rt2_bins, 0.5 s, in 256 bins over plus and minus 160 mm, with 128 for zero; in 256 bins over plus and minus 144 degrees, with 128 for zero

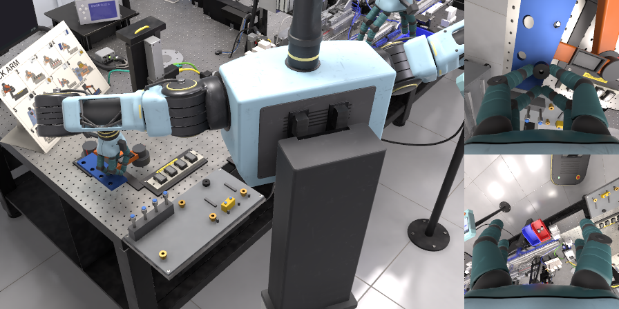R 290 -347 496, 0 0 -100, 0 100 0, 112, tips 19 -66 131, 19 66 131, -19 66 131, -19 -66 131. L 424 388 114, 0 0 -100, 74 -68 0, 18, tips 19 16 131, 19 -17 131, -19 -6 128, -19 6 127. Base. Camera -758 395 1180, 71 -22 -67, -30 -95 0

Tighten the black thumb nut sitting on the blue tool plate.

0 128 128 128 128 128 128 0 128 128 128 128 128 128 128 128 128 128 128 128 126 143 128 128 128 74 248 128 128 128 129 129 127 128 128 128 128 128 128 128 128 128
